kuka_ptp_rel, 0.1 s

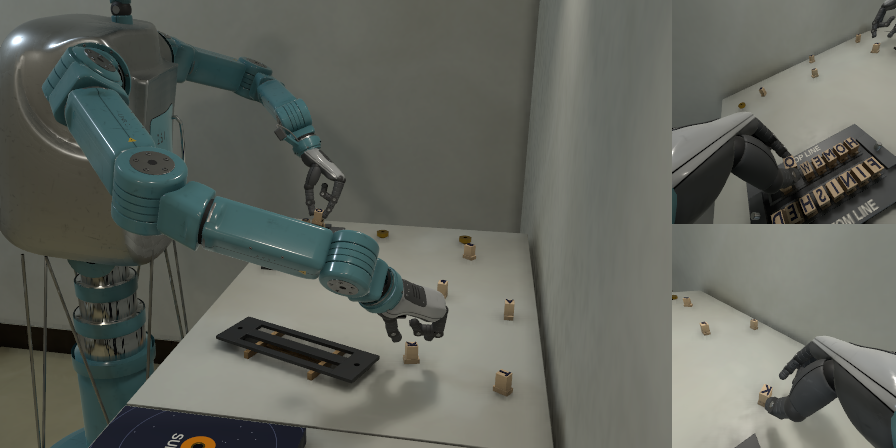R joints 60 57 -61 54 119 -46 -22, 589 -426 58, -2 50 -87, 100 4 0, 19, tips 15 23 124, 15 71 126, 6 44 74. L joints 76 51 -91 120 48 -52 74, 448 114 80, -20 -31 -93, -97 21 14, 6, tips 15 -31 124, 16 -58 126, 7 -45 63. Torso joints 267. Base. Camera 460 -1396 564, 1 95 -32, 100 -2 0

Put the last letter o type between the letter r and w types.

R: PTP_REL {A1 0.00, A2 0.02, A3 -0.01, A4 0.05, A5 -0.01, A6 0.02, A7 0.03}
R: GRIP(18.6)
L: PTP_REL {A1 -1.67, A2 -0.13, A3 0.18, A4 0.31, A5 -3.38, A6 -0.35, A7 2.69}
L: GRIP(0.0)
